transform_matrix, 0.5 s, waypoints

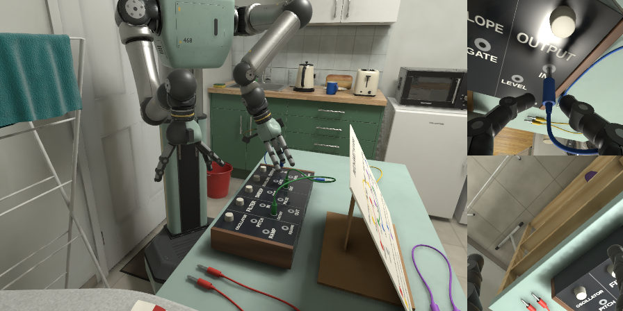R 570 -235 952, 0 -1 -100, 0 100 -1, 126, tips 0 -76 145, 23 103 129, 0 74 147, -23 103 129. L 541 128 915, 25 39 -89, -86 50 -2, 25, tips 0 24 145, 23 -96 135, 0 -18 146, -23 -96 135. Base. Camera 1259 -476 1281, -81 46 -36, 49 87 1
right matrix: -1.000 0.003 -0.001 0.570 0.003 1.000 -0.005 -0.235 0.001 -0.005 -1.000 0.952; gripper: 0.126; thumb: 0.000 -0.076 0.145; index: 0.023 0.103 0.129; middle: 0.000 0.074 0.147; ring: -0.023 0.103 0.129
left matrix: -0.439 -0.863 0.250 0.541 -0.772 0.504 0.386 0.128 -0.460 -0.024 -0.888 0.915; gripper: 0.025; thumb: 0.000 0.024 0.145; index: 0.023 -0.096 0.135; middle: 0.000 -0.018 0.146; ring: -0.023 -0.096 0.135
base: 0.000 0.000 0.000

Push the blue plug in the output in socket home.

right matrix: -1.000 0.003 -0.002 0.570 0.003 1.000 -0.004 -0.235 0.002 -0.004 -1.000 0.952; thumb: 0.000 -0.075 0.145; index: 0.023 0.102 0.130; ring: -0.023 0.102 0.130
left matrix: -0.438 -0.863 0.254 0.541 -0.771 0.505 0.387 0.128 -0.462 -0.027 -0.887 0.914; gripper: 0.021; thumb: 0.000 0.021 0.145; index: 0.023 -0.102 0.130; ring: -0.023 -0.101 0.131
